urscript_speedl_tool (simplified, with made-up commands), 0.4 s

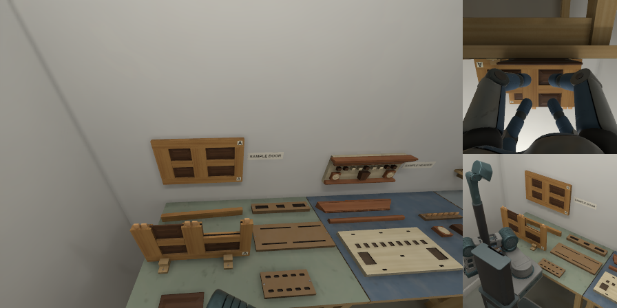R -181 729 109, -6 13 99, -71 -70 5, 47, tips 0 -33 158, 33 0 157, 0 33 157, -33 0 157. Base. Camera 784, 0 52 86, 100 0 0

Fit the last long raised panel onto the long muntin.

speedl(in_tool([0.053, -0.056, 0.010, -0.03, -0.02, 0.00]), a=5)
rq_move(179)
set_thumb([0.000, 0.000, 0.000])
set_index([0.000, 0.000, 0.000])
set_middle([0.000, 0.000, 0.000])
set_ring([0.000, 0.000, 0.000])
set_base([0.000, 0.000, 0.000])
